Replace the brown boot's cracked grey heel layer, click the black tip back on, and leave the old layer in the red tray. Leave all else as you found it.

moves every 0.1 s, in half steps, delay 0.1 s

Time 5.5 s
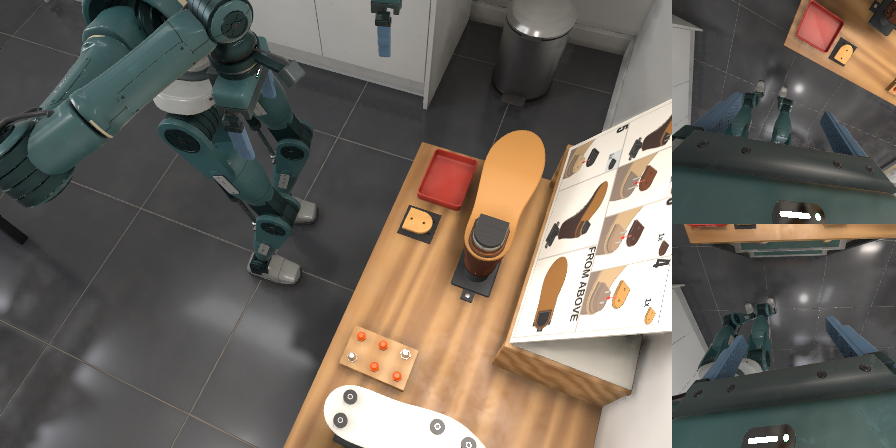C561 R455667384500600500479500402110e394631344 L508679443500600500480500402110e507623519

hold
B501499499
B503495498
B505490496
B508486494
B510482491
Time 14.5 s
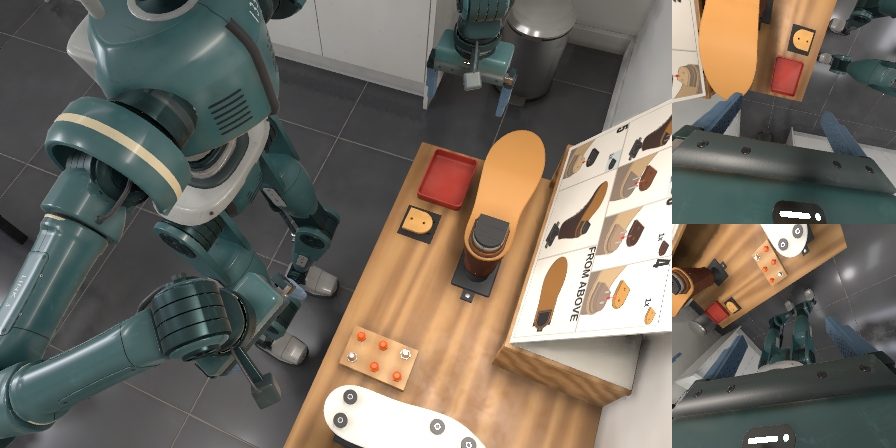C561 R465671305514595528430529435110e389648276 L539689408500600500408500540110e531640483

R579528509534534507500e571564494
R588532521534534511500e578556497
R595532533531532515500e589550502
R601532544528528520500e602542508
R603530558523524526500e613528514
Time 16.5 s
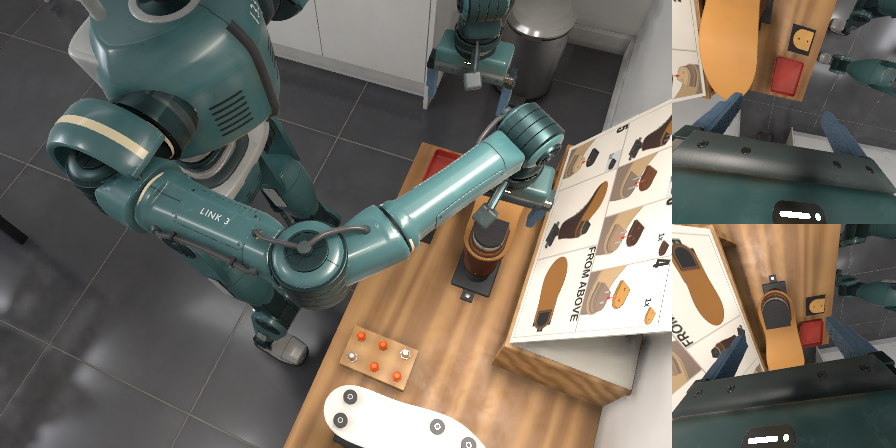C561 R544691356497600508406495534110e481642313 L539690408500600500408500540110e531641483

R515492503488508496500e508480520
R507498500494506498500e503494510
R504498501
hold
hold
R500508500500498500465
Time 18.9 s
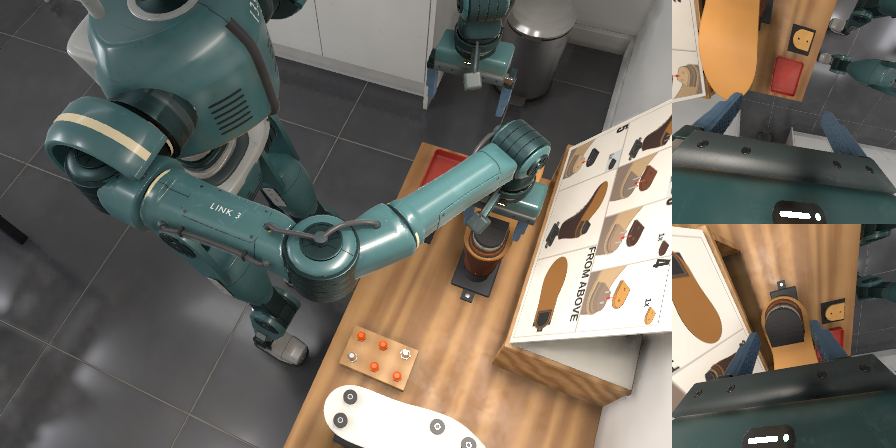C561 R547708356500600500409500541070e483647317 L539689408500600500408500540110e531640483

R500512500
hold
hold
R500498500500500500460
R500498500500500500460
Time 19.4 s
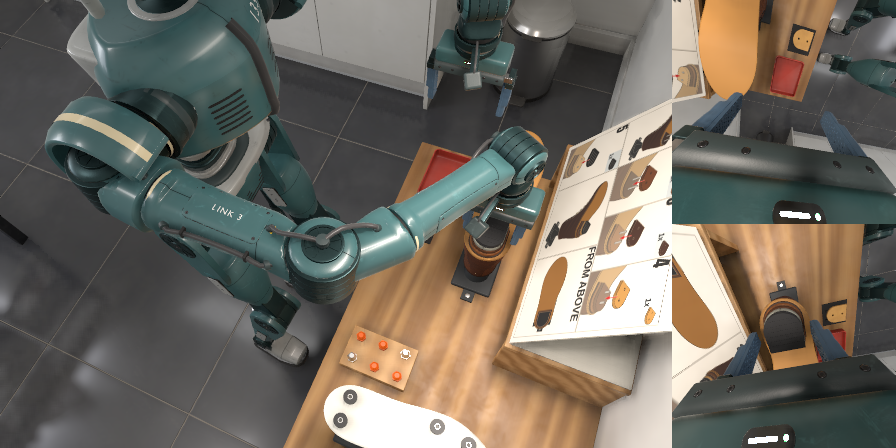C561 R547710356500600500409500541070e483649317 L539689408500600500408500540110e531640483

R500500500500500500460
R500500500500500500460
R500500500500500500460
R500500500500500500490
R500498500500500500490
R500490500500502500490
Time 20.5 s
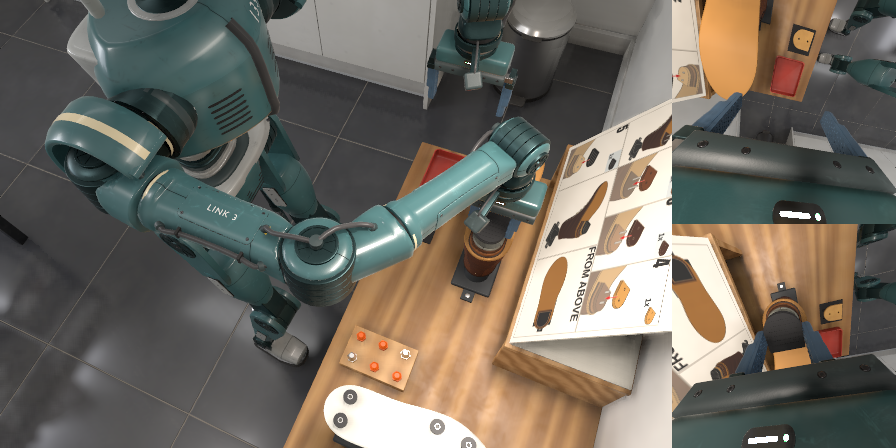C561 R545703355500600500409500541049e483646315 L540689408500600500408500540106e531640483

R450488433 L505512455
R444492426502498501500 L509518435
R441494424 L511522419
R441494424499498502500 L511524412500502500500
R444492424 L513524409
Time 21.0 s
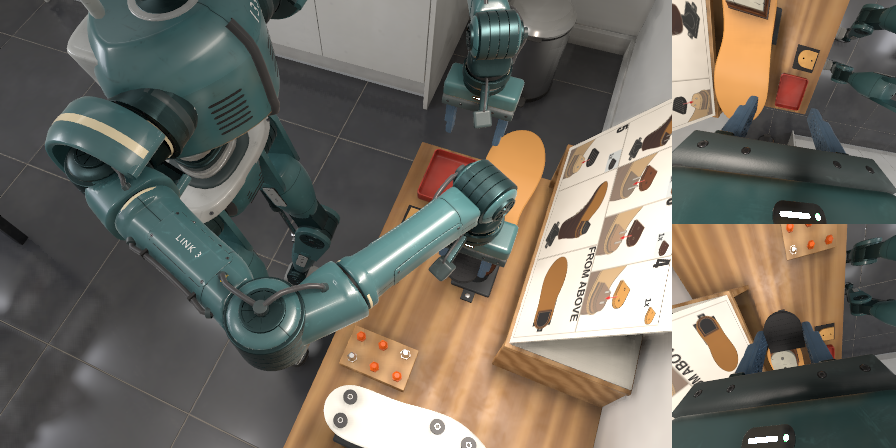C561 R530700335500600500409500541049e469644296 L542694391500600500408500540070e535642469

R444494426 L513524409
R448494431 L513524406
R454494440500498500500 L511524408498502499500
R468496458 L512524418
R481498475 L511520429
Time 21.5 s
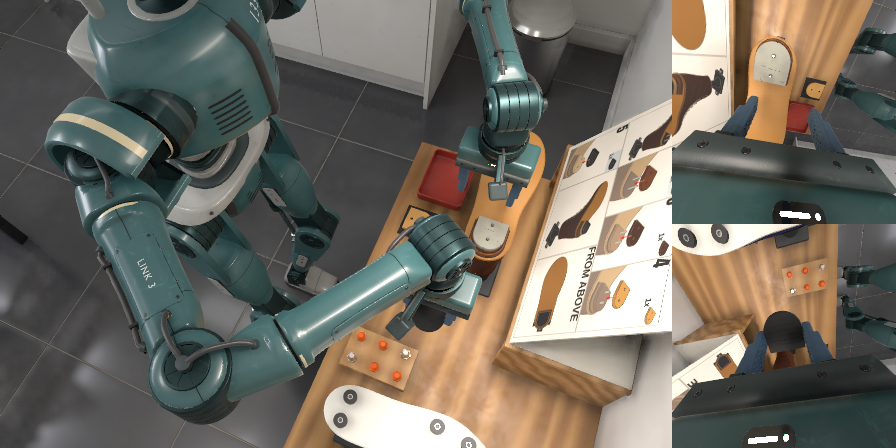C561 R517698317501600500408501539049e452643282 L545700366499600500409499541070e536646443

R491500489e491492496 L509514450e487502446
L505508469e491498464
L502502487
L500500497500502500500
L500500500
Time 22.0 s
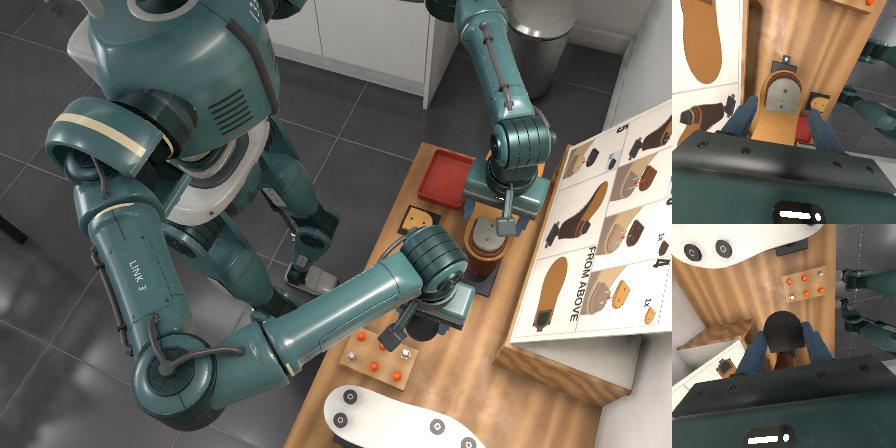C561 R515698314500600500408500539049e448642281 L546703356500600500409500541070e533647430

hold
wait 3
L501508498500498500500
L501518498
L501532498500498500500
L501540498500496500500
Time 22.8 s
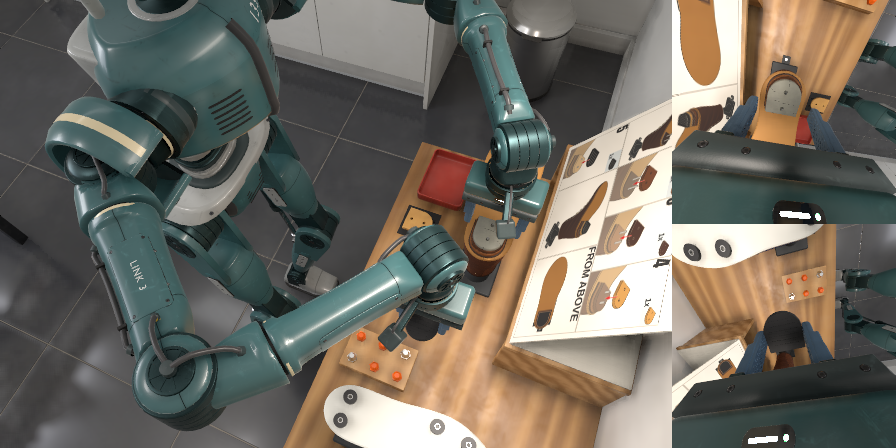C561 R515698314500600500408500539049e448642281 L547705356500600500409500541070e532648430

L501534498
L500522500500500500460
L500510500498500499460
L500504500500500500460
L500500500500500500460
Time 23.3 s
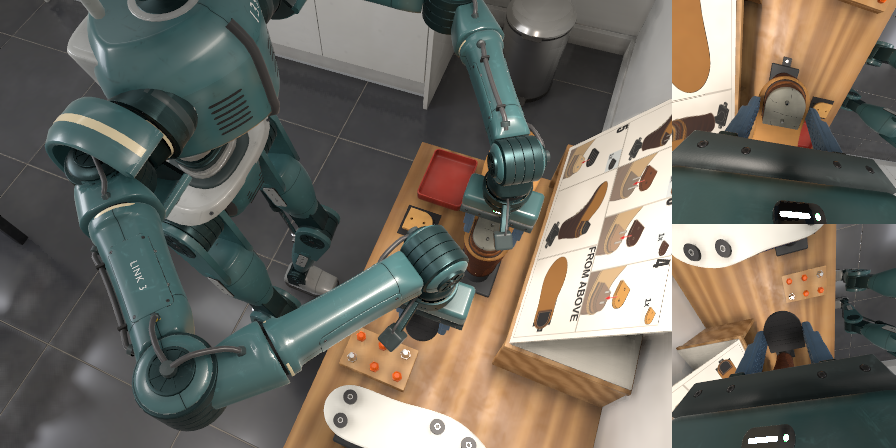C561 R515698314500600500408500539049e448642281 L547712356500600500408500540060e532652430

L500500500500500500460
L500500500500500500490
L500498500500500500490
L500488500500500500490
L502474501
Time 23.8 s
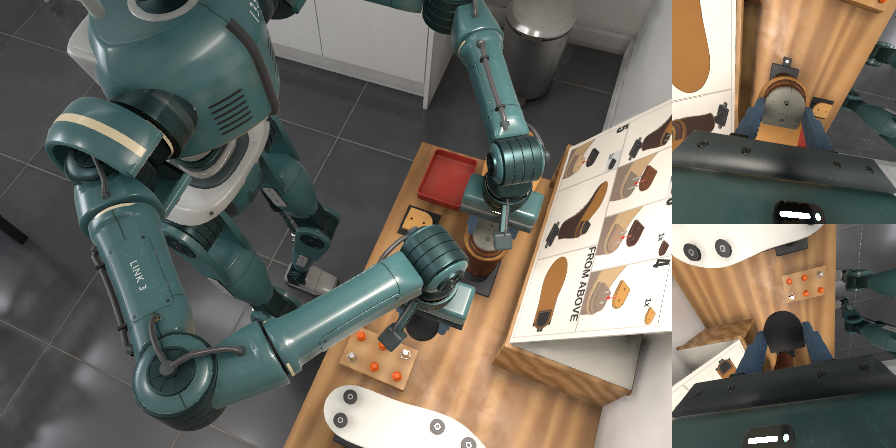C561 R515698315500600500408500539049e448642281 L547712356500600500408500540051e532652429

L499466509500498500500
L495464521500494500500
L485474548500486500500e516482553
L478490575500478500500e520486583
L474500592500474500500
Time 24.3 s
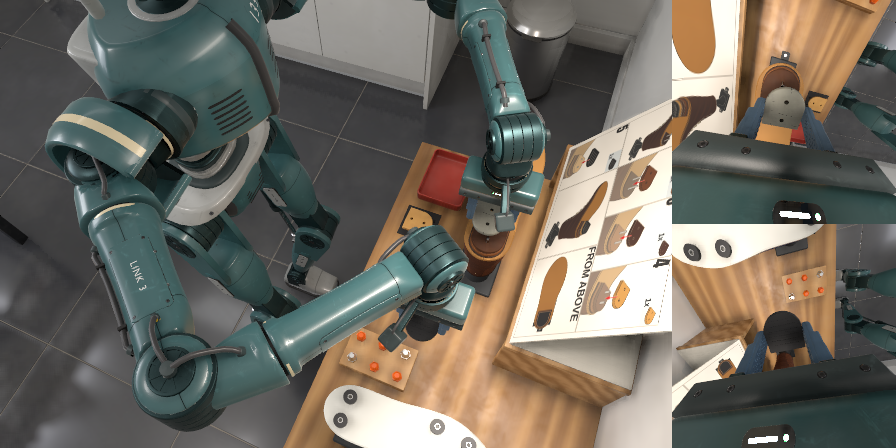C561 R515698314500600500408500539049e448642281 L545705361500600500406500535051e534648436

L471502600502472501500
L470502604502470501500
L470506604500470503500
L472510602500470503500
L474518599502468501500e481502592
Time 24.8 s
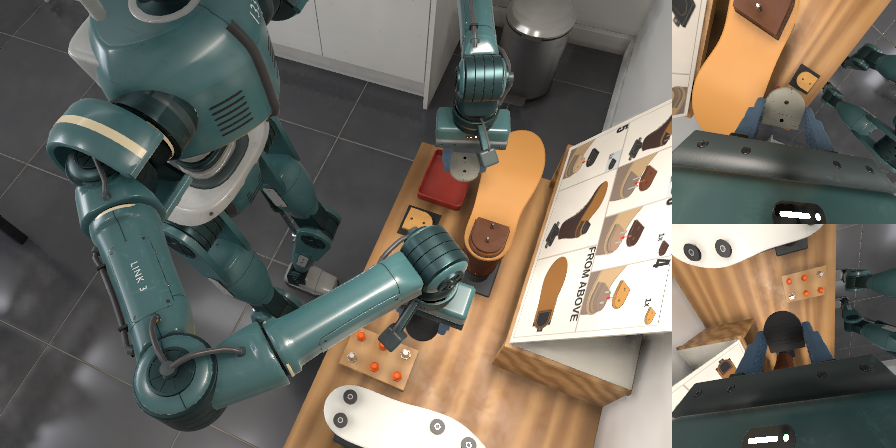C561 R515698314500600500408500539049e448642281 L538705388501600499400501508051e536648464

L482540588502464501500e478508580
R500500500 L490566576502462501500
L503586558502464501500
L510594541500464500500
L514600529500466500500
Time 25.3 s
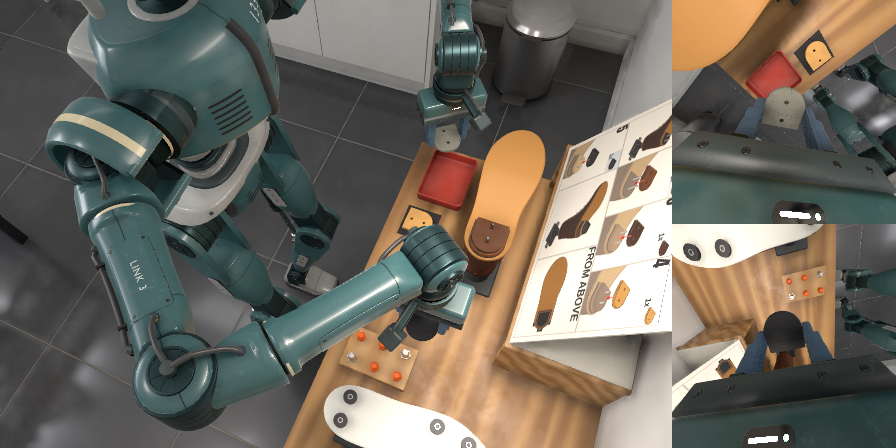C561 R515698315500600500408500539049e448642281 L534719411500600500403500475051e530653485

L516598519500468500500
L518594513500472500500
L517582507500478500500e498530489
L512558504498484499500e500520490
L509534501498490499500
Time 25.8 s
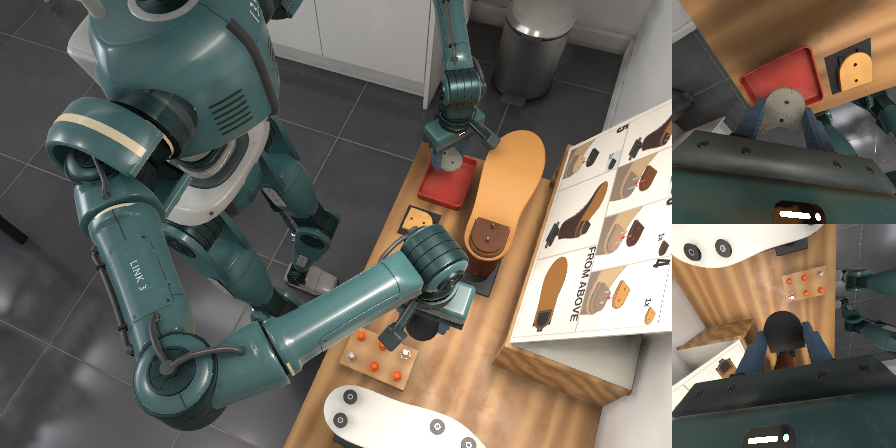C561 R515698315500600500408500539049e448642281 L538745416499600500414500448051e528664485

L503516502
L502504501500498500500
hold
hold
hold
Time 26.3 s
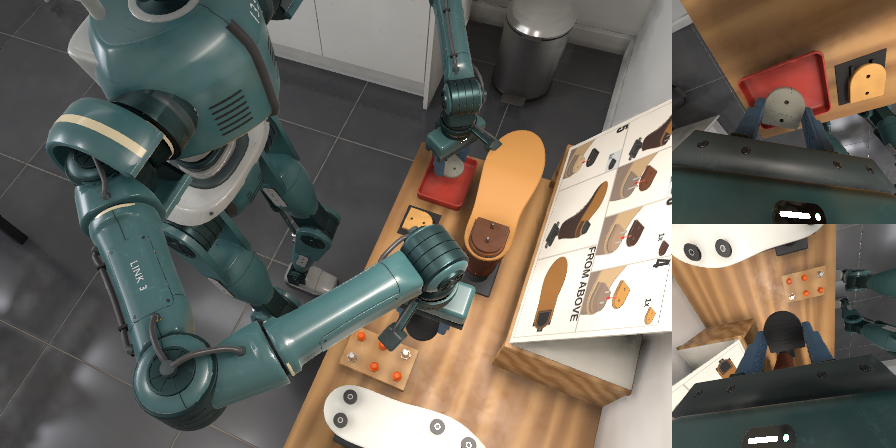C561 R515698315500600500408500539049e448642281 L540750416500600500417500444051e527666485

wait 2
L498510496
L497524493
L497542493
L498554496
L500548497
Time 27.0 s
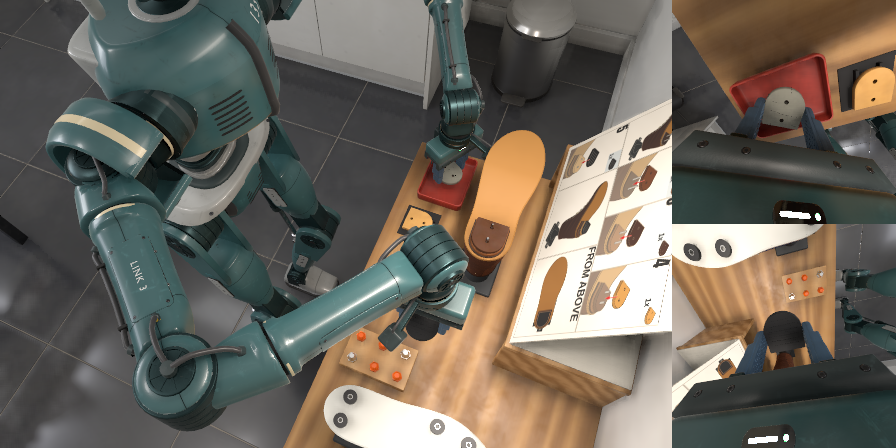C561 R515698315500600500408500539049e448642281 L539757415499600500417500444051e528668483

L500532500500500500511
L498514499
hold
L500500500
hold
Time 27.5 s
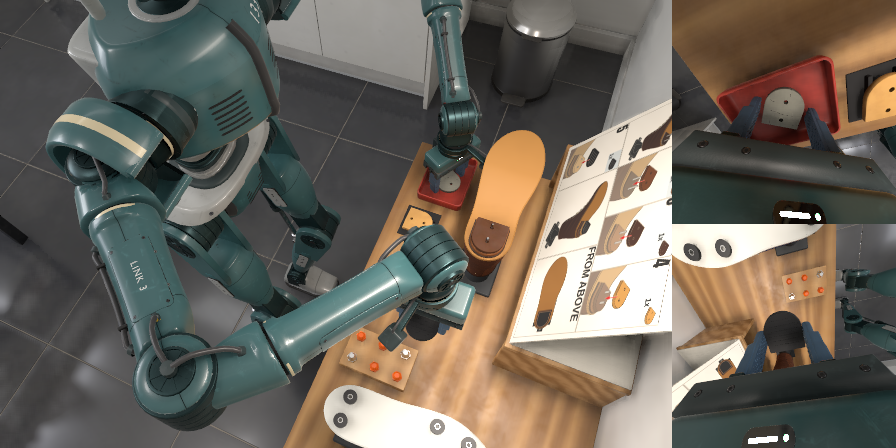C561 R515698315500600500408500539049e448642281 L539763415499600500417500444062e527672480

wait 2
L500486500
L500472500
L500456497
L494448491500496500508e507474505
L481458472500482500500e509484487
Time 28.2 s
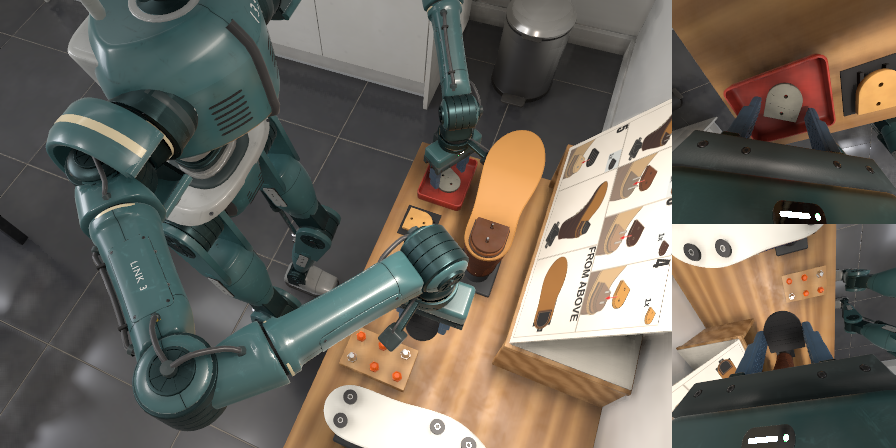C561 R515698315500600500408500539049e448642281 L539757414500600500417500444062e527670482

L465478449500470500500e510504468
L452494429500460500500e510522444
L445502419500454500500e508530430
L447504423500454500500
L453506435500460500500
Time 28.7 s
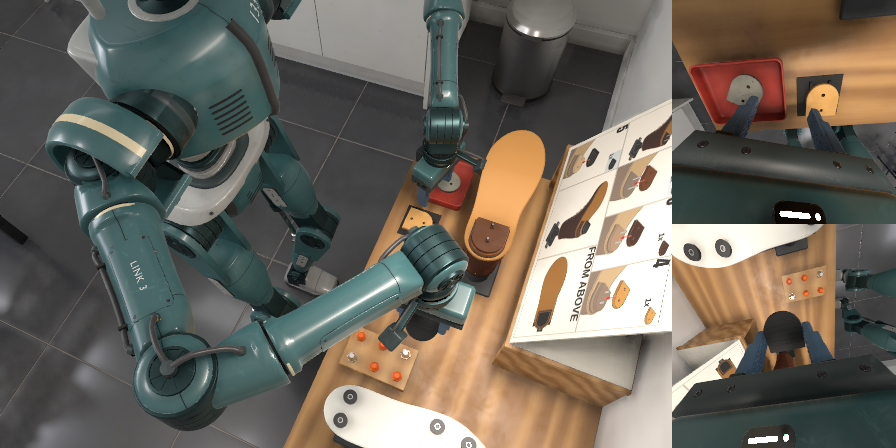C561 R515698315500600500408500539049e448642281 L529751399500600500438500422070e530672471

L468504455500472500500
L482502473500484500500
L492500487
hold
hold
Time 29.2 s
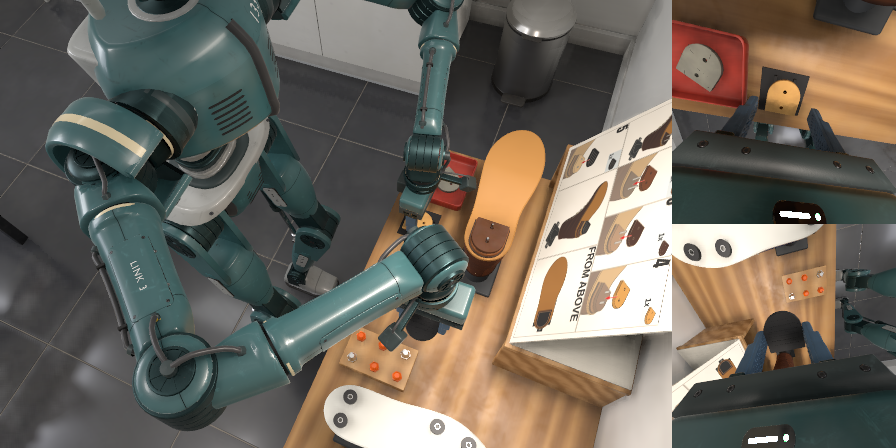C561 R515698315500600500408500539049e448642281 L521752388500600500457501410070e529677460

hold
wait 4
L500510500500498500500
L499520502
L500532503
L502538501
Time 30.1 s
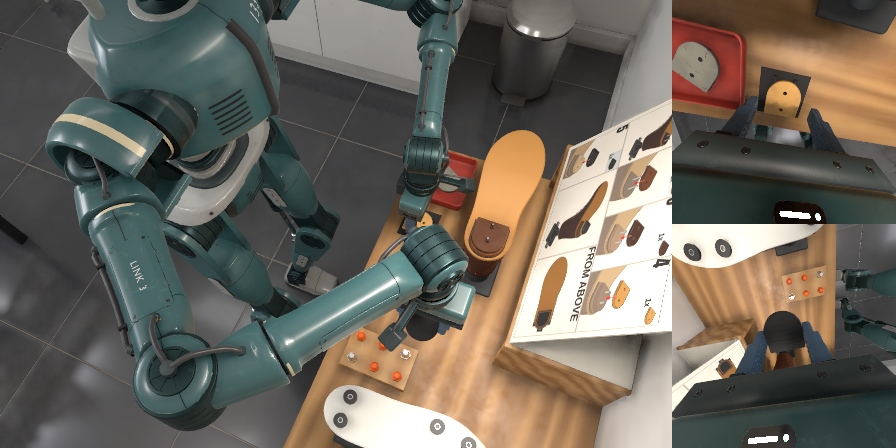C561 R515698315500600500408500539049e448642281 L521755388500600500458500409070e529678460

L500534500
L499522502500500500460
L502510501500498500460
L500504500500500500460
L500500500500500500460
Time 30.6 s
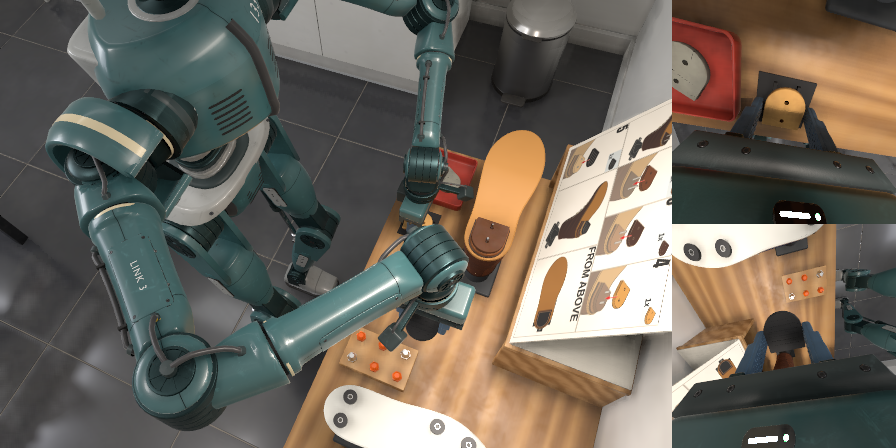C561 R515698315500600500408500539049e448642281 L521762389500600500458500409053e527681459

L500500500500500500490
L500500500500500500490
L500498500500500500490
L500486500
L500472500498502499500e509482504
L500450500500512500500e515468506
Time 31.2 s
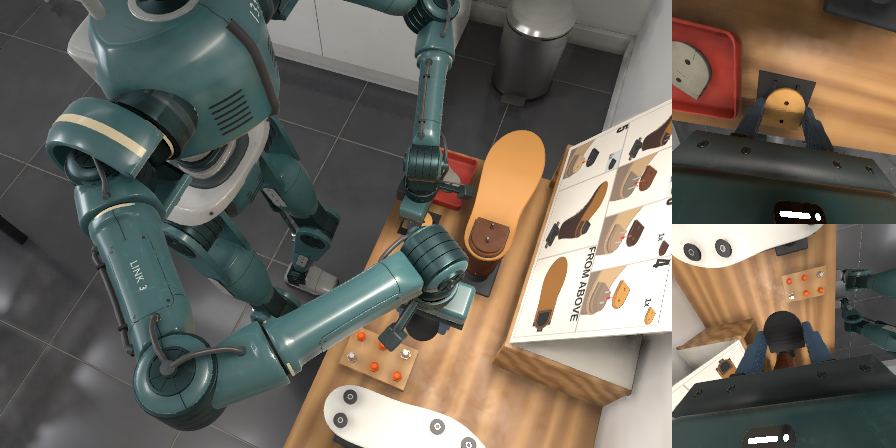C561 R515698315500600500408500539049e448642281 L521760389500600500458500409051e528681460

L500428500500524500500
L501410498500536500500
L500400500502546501500
L500396500502548501500
L501396498500548500500e517438504
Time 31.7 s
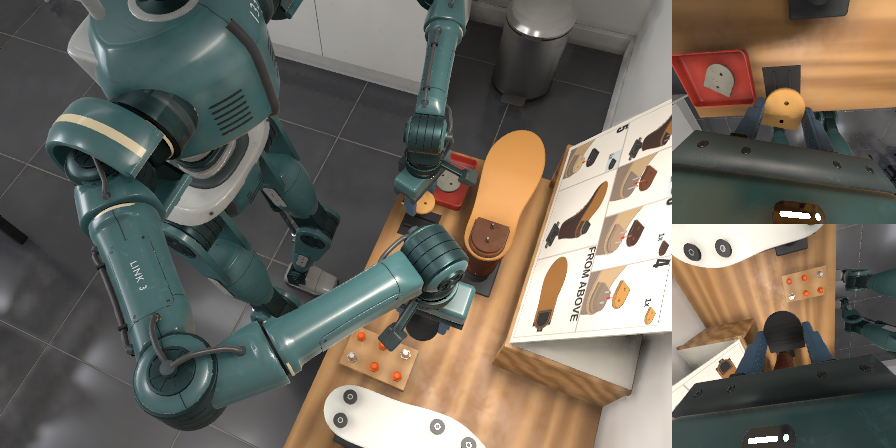C561 R515698315500600500408500539049e448642281 L521737389500600500432500427051e532670462

L501396498500548500500
L503400495502550501500
L518414478502556501500
L533430457500560500500
L548454439500560500500
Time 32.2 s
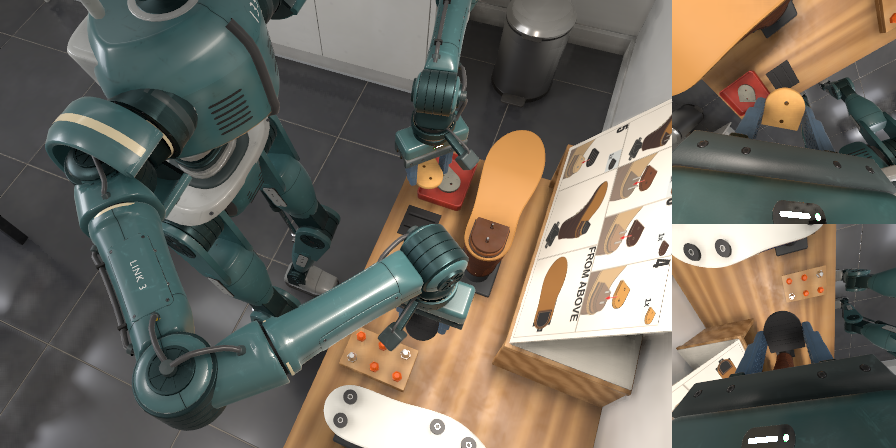C561 R515698315500600500408500539049e448642281 L524710385500600500405500469051e536654461

L559474424501562498500
L563490417500558497500
L564500416498552499500
L559504424498546499500
L549506437498538499500
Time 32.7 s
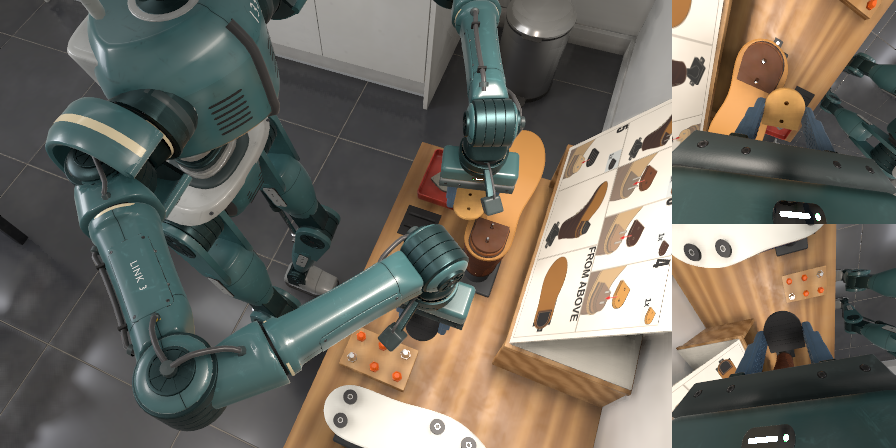C561 R515698315500600500408500539049e448642281 L540705364499600501403499522051e535650442

L536506457500526497500
L523506475500516497500
L511504488
L503502495498502499500
hold
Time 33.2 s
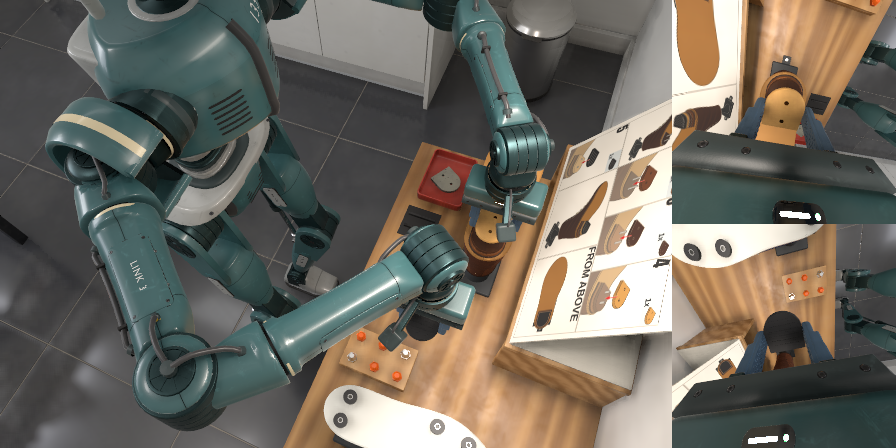C561 R515698315500600500408500539049e448642281 L547706356500600500408500540051e532651430

hold
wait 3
L499508502e501496498
L500514500
L500516500
L500518500
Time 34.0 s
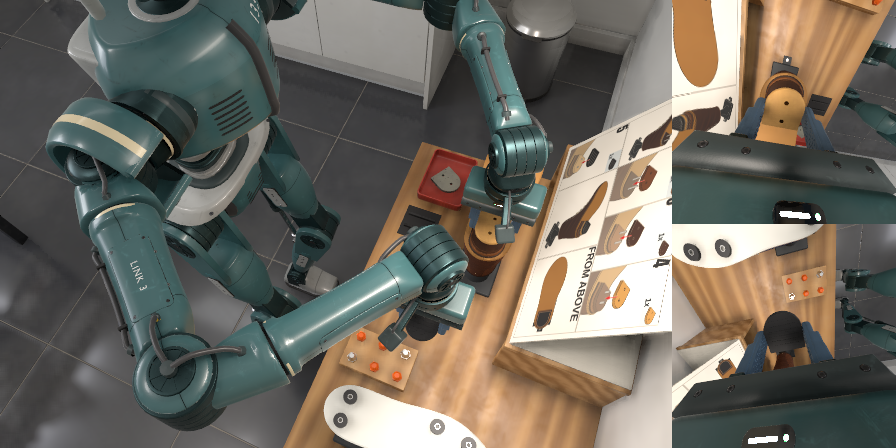C561 R515698315500600500408500539049e448642281 L547707356500600500408500540051e532651430

L500518500
L500516500
L500520500
L500516500
hold
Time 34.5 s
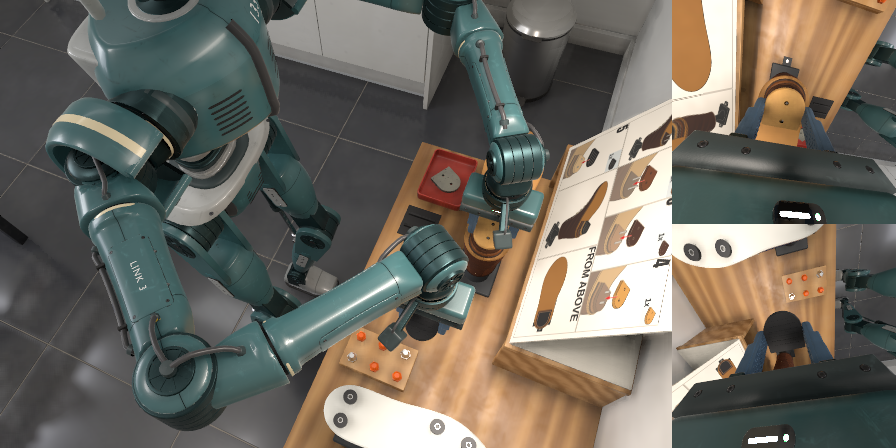C561 R515698315500600500408500539049e448642281 L547712356500600500408500540051e532653430

hold
hold
L500504500500500500513
hold
hold
hold
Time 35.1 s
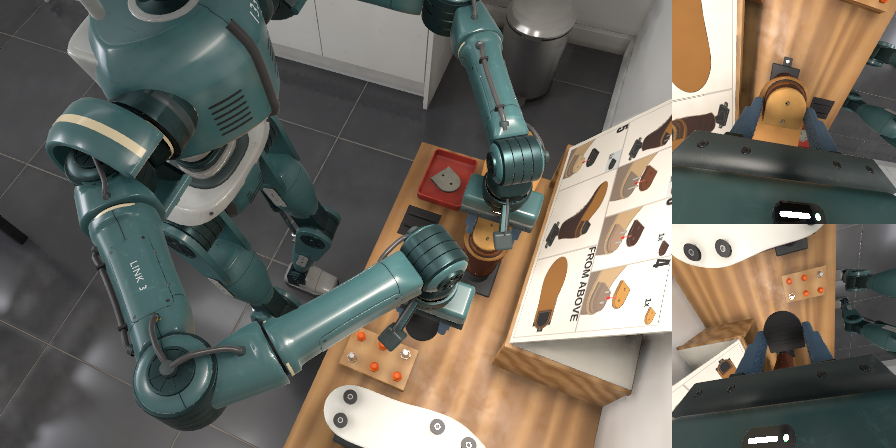C561 R515698315500600500408500539049e448642281 L547713356500600500408500540062e532653430

L500494500
L500484500
L500470503
L500456510
R504500505 L496454529500500500540
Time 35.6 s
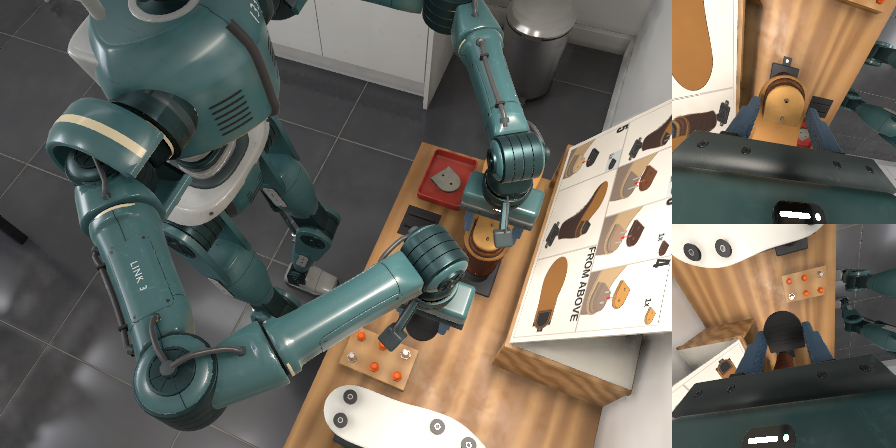C561 R515698315500600500408500539049e448642281 L547710356500600500408500540064e532652430

R510502514 L491460555500500500540
R520504527 L489472578502500501540e518484579
R533506543 L486478588e515484586
R544510558 L486482593
R552512569500502500500 L486484593
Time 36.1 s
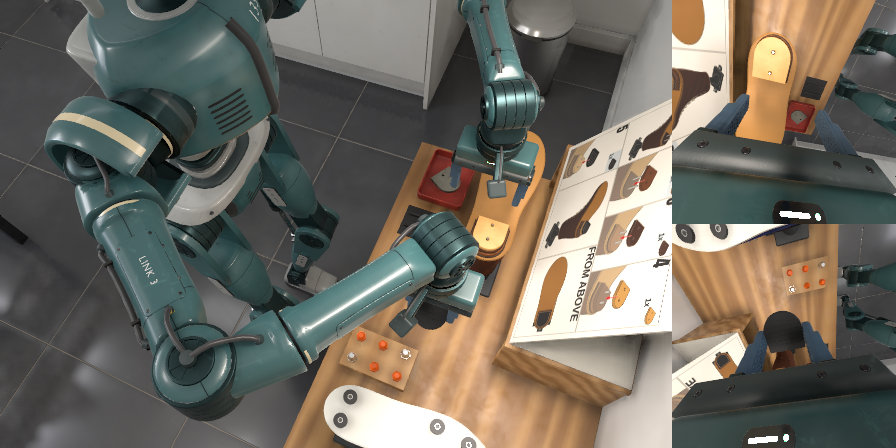C561 R520699320500600500408500539049e454642284 L544700372500600500408500540097e536647447

R556512574 L486482593
R557512575 L485482594
R556512574 L486484588
R556510574 L489486578
R554510570501502498500 L491490562
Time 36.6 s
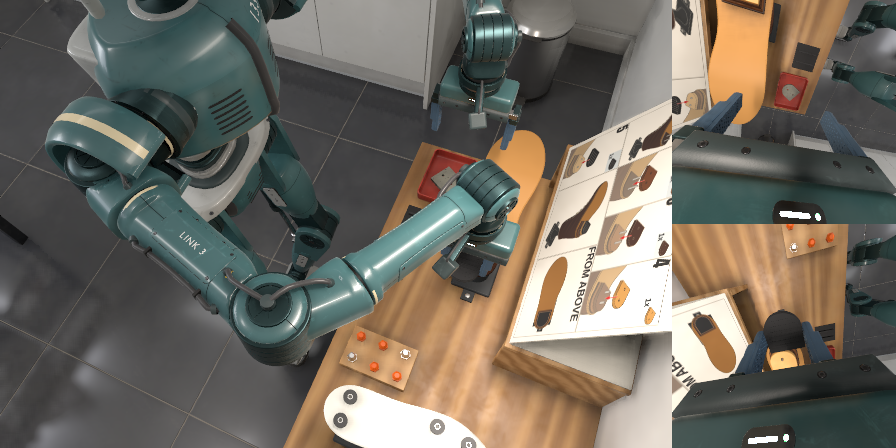C561 R535702341499600500408500540049e472644300 L540695397500600500408500540110e534646473

R548510563 L493494541
R539508549e522502535 L497496522e492492521
R524506532 L500498507500500500500
R513502516
hold
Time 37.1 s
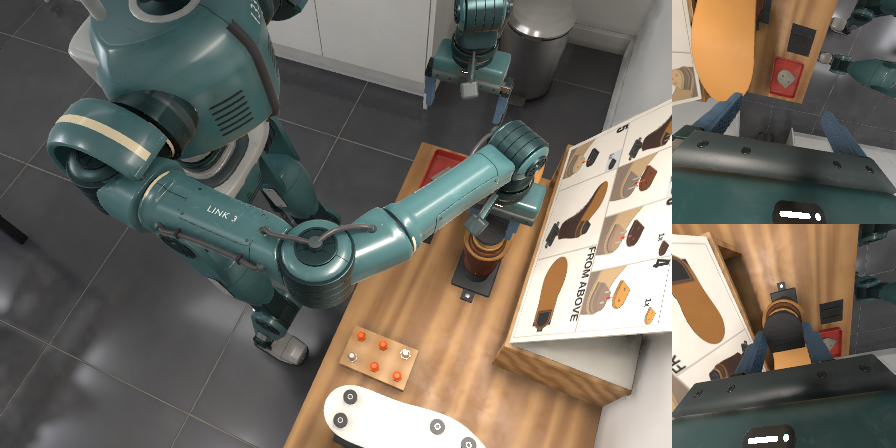C561 R546705356500600500409500541049e483646316 L539693408500600500408500540110e531645483

hold
hold
hold
hold
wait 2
R500510500
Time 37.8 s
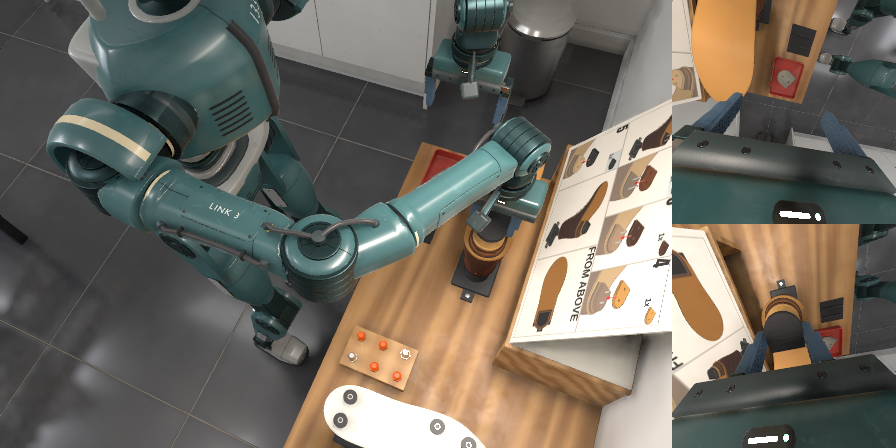C561 R547705357500600500409500541049e483646317 L539693407500600500408500540110e531645482

R500518500
R500522500
R501522498
R500520500
R500518500
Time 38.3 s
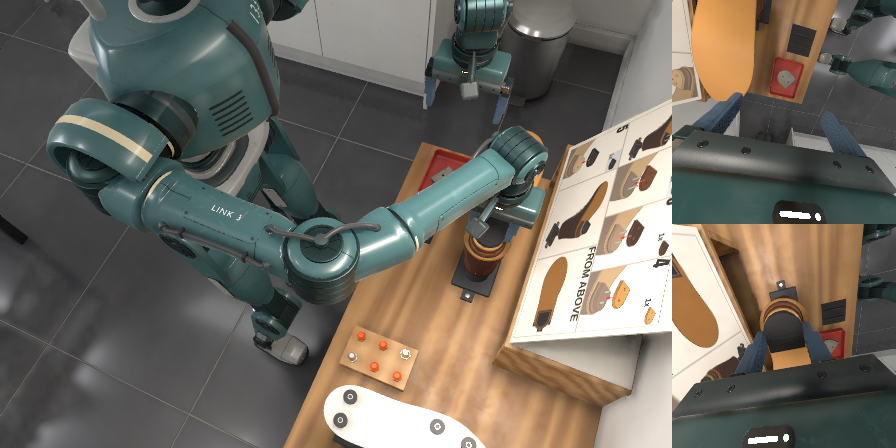C561 R547710356500600500409500541049e483648317 L539693407500600500408500540110e531645482

R500524500
R500530500
hold
hold
R500520500
R500512500
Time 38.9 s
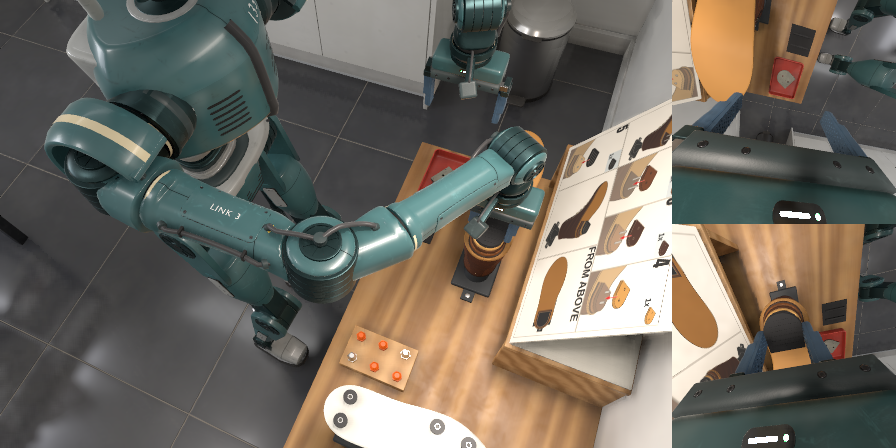C561 R547710356500600500409500541049e483649317 L538693408500600500408500540110e531645482

R500504500
R500496500
hold
hold
hold
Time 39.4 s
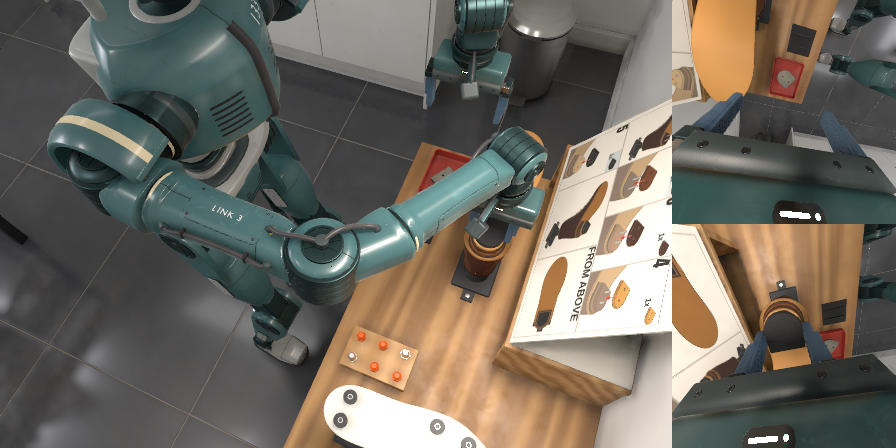C561 R547710356500600500409500541049e483649317 L539693407500600500408500540110e531645482

hold
hold
R500494500500500500515
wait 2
R500502500
R500498500
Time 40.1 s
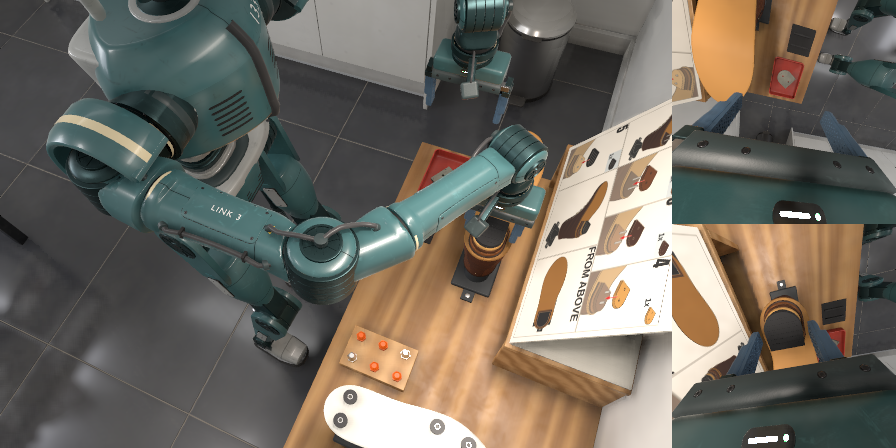C561 R547709356500600500409500541064e483648317 L539693407500600500408500540110e531644482

R500488500
R498470499500500500540
R496454499500500500540
R483444496500500500540
R461442489500500500533
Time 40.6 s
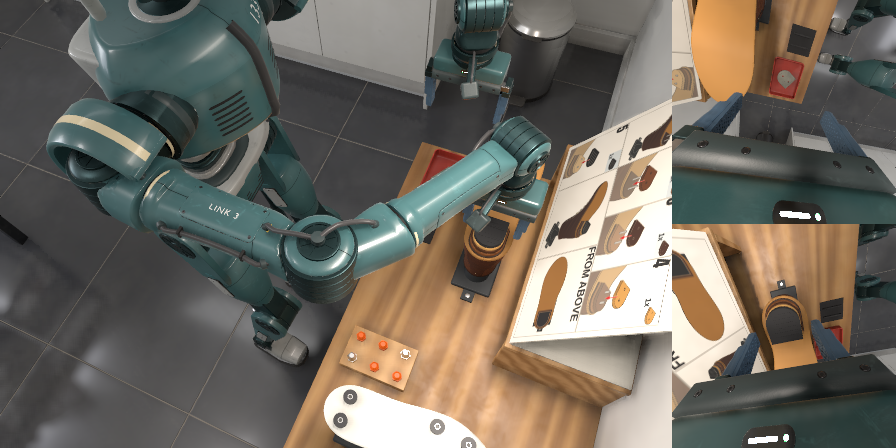C561 R546703356500600500409500541077e483645316 L539693407500600500408500540110e531645482

R441446483
R429454479500498500500
R426464480
R434470483
R449478486500498503500
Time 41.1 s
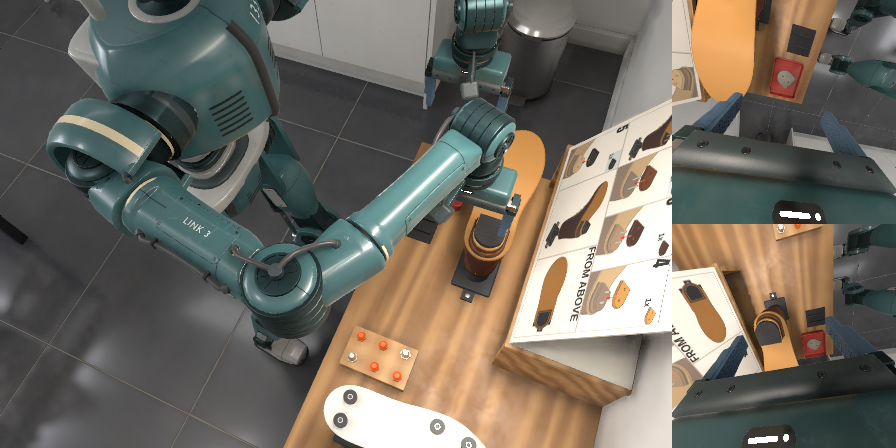C561 R530689352501600500408501540110e474638302 L539693407500600500408500540110e531645482

R467486491
R482494497
R493498500
R498500499
hold
